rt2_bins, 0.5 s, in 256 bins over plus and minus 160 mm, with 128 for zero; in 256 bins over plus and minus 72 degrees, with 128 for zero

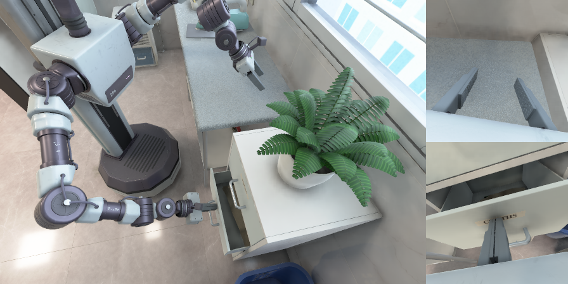R 650 -261 133, 76 45 -47, 51 -86 0, 0. L 671 173 456, 65 18 -74, 26 -97 -1, 76. Camera 694 -490 962, -17 53 -83, 94 34 2

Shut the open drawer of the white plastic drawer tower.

0 172 154 128 128 128 128 255 128 128 128 128 128 128 70
